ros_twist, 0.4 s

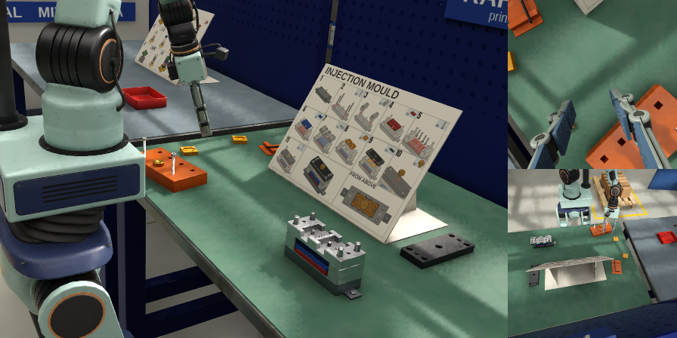R 391 233 115, 28 -4 -96, -38 -92 -7, 51. Base. Camera -236 -913 548, 52 76 -39, 84 -54 8

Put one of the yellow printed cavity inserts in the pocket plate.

twist: {linear: {x: 0.010, y: 0.192, z: -0.097}, angular: {x: -0.20, y: -0.10, z: 0.43}}
gripper: {position: 0.051}
cmd_vel: {linear: {x: 0.000, y: 0.000}, angular: {z: 0.000}}
